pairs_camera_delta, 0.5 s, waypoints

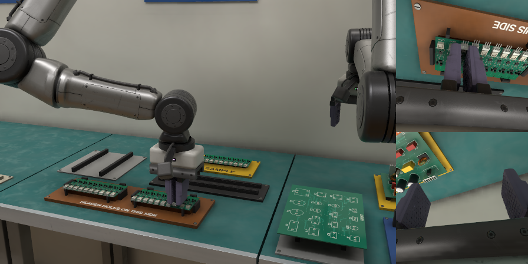R 364 -22 899, 7 92 38, -83 -16 53, 94. L -41 127 795, -1 96 29, -94 -10 31, 8. Base. Camera 1186, 0 -96 -28

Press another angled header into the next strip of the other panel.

R: position x=+0 y=+0 z=+0 rotation rx=+0.1 ry=-0.1 rz=+0.1 | L: position x=+1 y=+1 z=+0 grip=+5
